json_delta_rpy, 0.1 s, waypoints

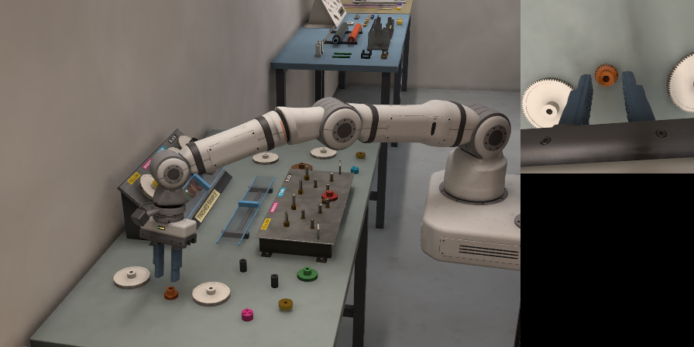R 664 518 59, 3 19 -98, 98 -19 0, 29. Base. Camera 105 1619 823, 28 -87 -41, -96 -29 -3

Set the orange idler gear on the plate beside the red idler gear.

{"arm": {"position": {"x": -2.2, "y": -2.0, "z": -28.4}}, "base": {"forward": 0.3, "left": 0.0, "turn_left": 0.0}}
